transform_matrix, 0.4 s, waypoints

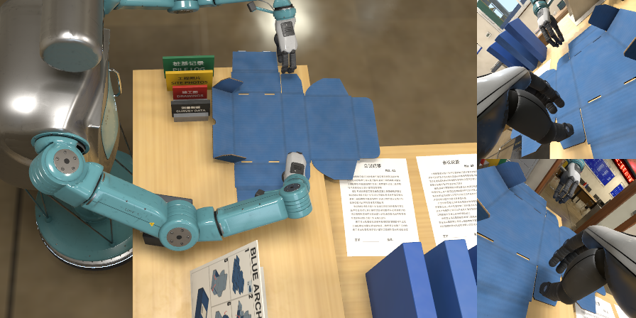R 630 -124 66, 3 20 -98, 23 95 20, 28, tips 15 25 124, 21 68 125, 4 68 125. L 625 221 75, 5 -20 -98, -28 94 -21, 28, tips 15 -25 125, 21 -69 126, 4 -69 125. Base. Camera 399 -711 1453, 6 41 -91, 100 -1 6
right matrix: -0.972 0.234 0.030 0.630 0.236 0.952 0.197 -0.124 0.018 0.198 -0.980 0.066; gripper: 0.028; thumb: 0.015 0.025 0.124; index: 0.021 0.068 0.125; middle: 0.004 0.068 0.125
left matrix: -0.960 -0.275 0.049 0.625 -0.280 0.938 -0.203 0.221 0.010 -0.209 -0.978 0.075; gripper: 0.028; thumb: 0.015 -0.025 0.125; index: 0.021 -0.069 0.126; middle: 0.004 -0.069 0.125
base: 0.000 0.000 0.000

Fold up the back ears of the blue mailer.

right matrix: -0.972 0.234 0.031 0.629 0.235 0.952 0.195 -0.124 0.016 0.197 -0.980 0.059
left matrix: -0.960 -0.275 0.052 0.625 -0.279 0.939 -0.202 0.222 0.007 -0.209 -0.978 0.069; gripper: 0.029; thumb: 0.015 -0.026 0.125; index: 0.021 -0.068 0.126
